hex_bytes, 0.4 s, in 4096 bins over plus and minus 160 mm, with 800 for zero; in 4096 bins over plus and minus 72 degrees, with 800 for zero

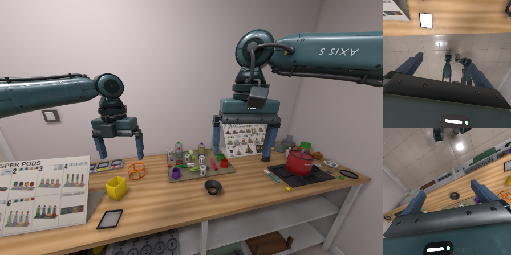R 120 150 276, 0 100 0, -100 0 3, 110. L -222 212 357, 0 100 0, 100 0 -3, 110. Base. Head 2 19. Camera 597, 0 32 95, 100 0 0

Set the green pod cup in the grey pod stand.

800800800800800800000800800800800800800000AA6719929800800
